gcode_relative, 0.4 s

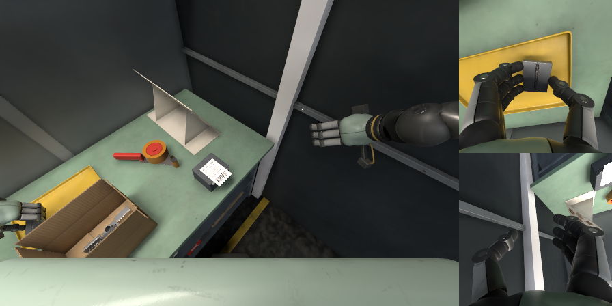R 495 -294 329, 61 24 -75, -33 94 4, 59, tips 0 -40 145, 23 37 146, 0 37 146, -23 38 146. L 291 711 68, 0 0 -100, -51 86 0, 41, tips 0 31 145, 23 -28 147, 0 -28 147, -23 -28 146. Base. Head 0 55. Camera 124 1 746, 57 0 -82, 0 -100 0

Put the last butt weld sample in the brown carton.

T1 G91 G1 X0.6 Y0.6 Z-0.1 A0.0 B0.0 C0.0 S58.9
T2 G91 G1 X-1.2 Y-13.3 Z30.0 A-0.6 B-1.4 C-3.5 S26.1
